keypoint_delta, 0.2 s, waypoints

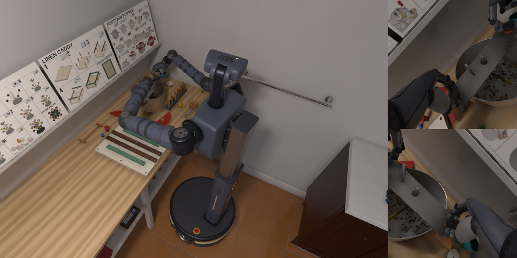R -192 1092 1459, 0 100 0, -98 0 20, 20, tips 14 29 124, 25 63 125, 6 64 125, -10 40 61, -21 40 55. L -289 1091 1222, -1 100 0, 75 0 -66, 20, tips 16 -29 124, 23 -64 126, 7 -65 125, -10 -40 61, -21 -39 55. Base. Camera 2090, 5 75 66, 100 -7 0

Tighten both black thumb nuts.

R499499499481501494518500509t504528489i497485495m500487494r500500497l500500498 L500500498482500505522500499t502472489i497518494m499517493r500500498l500500498 B500500500
